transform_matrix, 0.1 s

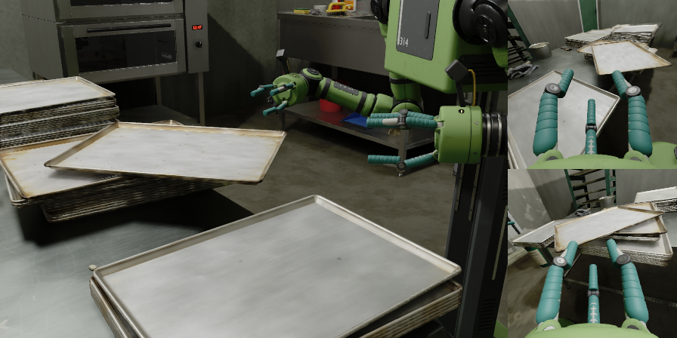R 400 -200 135, 72 70 -1, 65 -67 36, 51. L 356 320 199, 87 -48 -7, -43 -83 37, 66. Camera 696 1010 429, -20 -91 -36, -98 22 0
right matrix: -0.241 0.654 0.717 0.400 0.267 -0.665 0.697 -0.200 0.933 0.360 -0.014 0.135; gripper: 0.051
left matrix: 0.234 -0.429 0.872 0.356 0.291 -0.825 -0.484 0.320 0.928 0.367 -0.068 0.199; gripper: 0.066

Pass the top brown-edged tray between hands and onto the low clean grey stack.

right matrix: -0.342 0.681 0.648 0.399 0.316 -0.566 0.761 -0.138 0.885 0.465 -0.022 0.111
left matrix: 0.290 -0.522 0.803 0.391 0.303 -0.746 -0.594 0.282 0.908 0.415 -0.058 0.186; gripper: 0.060
